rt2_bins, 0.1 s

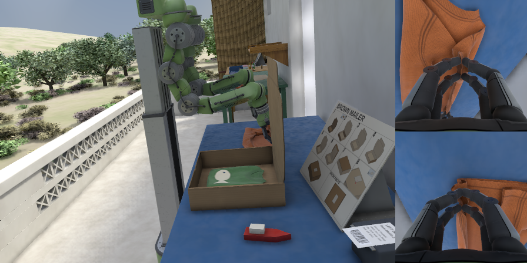R 472 -215 49, 34 0 -94, -94 0 -34, 0, tips 19 -2 146, 18 7 148, -18 9 147, -18 -7 148. L 436 68 83, 33 0 -94, 90 30 32, 0, tips 18 8 147, 18 -7 147, -18 -8 147, -18 8 148. Base. Camera 337 -1742 544, -14 95 -26, 99 12 -12

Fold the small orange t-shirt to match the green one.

0 127 128 126 128 128 128 255 128 128 128 128 128 128 128 128 128 128 128 128 124 128 124 126 126 134 255 128 128 128 128 128 128 128 128 128 128 128 128 128 128 128
